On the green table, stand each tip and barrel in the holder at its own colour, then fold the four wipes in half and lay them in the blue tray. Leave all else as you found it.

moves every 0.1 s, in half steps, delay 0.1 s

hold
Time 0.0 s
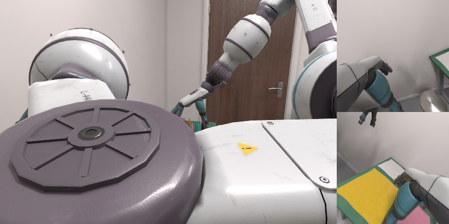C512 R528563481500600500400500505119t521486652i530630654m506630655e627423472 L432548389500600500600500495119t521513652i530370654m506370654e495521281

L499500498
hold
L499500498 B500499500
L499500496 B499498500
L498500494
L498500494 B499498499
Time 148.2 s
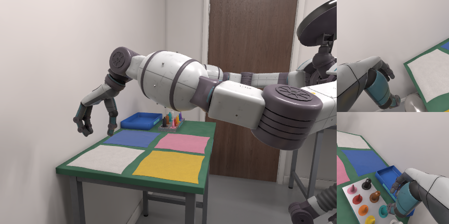C512 R505567622500600500401500484033t521531653i530585654m506585654e643527641 L447554433500600500598500482055t522479653i530405654m506403654e567526368

R480500443500508500500 L529512583501506498500t501484498i500510498m500504499
R480500443500508500500 L527512584501506498500t500501500i501500500m499500500
R482500441500506500500 L528512586500508500500t500505500i500496500m500500501
R482500443500506500500 L527514584500508500500t499508501i500494501
R482500441500508500500e473492485 L530512585500508500500
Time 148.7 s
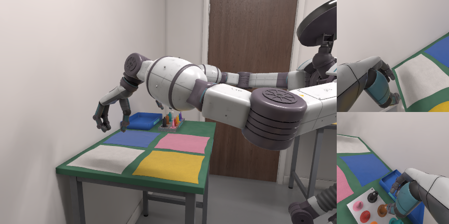C512 R500567606500600500400500491033t521531653i530585654m506585654e636527638 L455558456500600499597500476049t522476653i530407654m505405654e563529374

R482500441500508500500 L529512583500508500500
R482500441500506500500 L529512583502506499500
R482502443500506500500 L527514582502506499500
R482500443500506500500 L528514586500508500500
R482500443500506500500 L527514584500508500500
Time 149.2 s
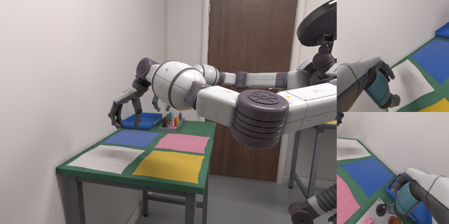C512 R496567592500600500400500497033t521531653i530585654m506585654e628526633 L462561476500600500595500470053t521479653i530405655m506405655e559531383

R482500441500508500500e466492476 L529512583500506500500
R482500443502508499500 L529512583500506500500
R483498445502506499500 L529512583500508500500
R485500452500506500500 L525512576500508500500
R486500458 L520510567500506500500
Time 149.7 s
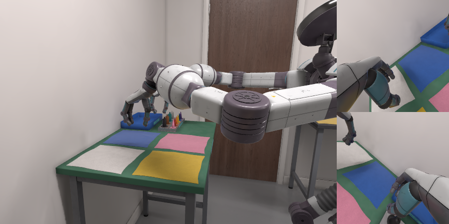C512 R491567575501600500400501504033t521531653i530585654m506585654e619525626 L470565501500600500593500463053t521479653i530405655m506405655e555532395

R491500465501504502500 L517508555500504500500
R493500473 L516506543502504499500
R494500479500502500500 L512502530
R496500485 L507502519
L503502510
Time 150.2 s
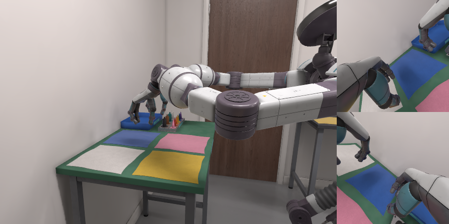C512 R488567566500600500400500507033t521531653i530585654m506585654e614525622 L475567515500600500591500459053t521479653i530405655m506405655e552533404

hold
hold
hold
B501500500
B509498500
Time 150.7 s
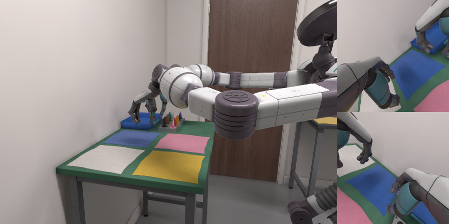C512 R488567565500600500400500507033t521531653i530585654m506585654e613526621 L475567517500600500591500459053t521479653i530405655m506405655e552534405

B524495500
B539492501
B548491501
B549490501
B543491501
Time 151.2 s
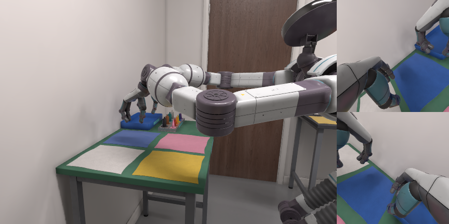C512 R471567573500600500400500507033t521531653i530585654m506585654e600526628 L459567524500600500591500459053t521479653i530405655m506405655e539534411

B530494501
R509488495 B513498500
hold
hold
hold
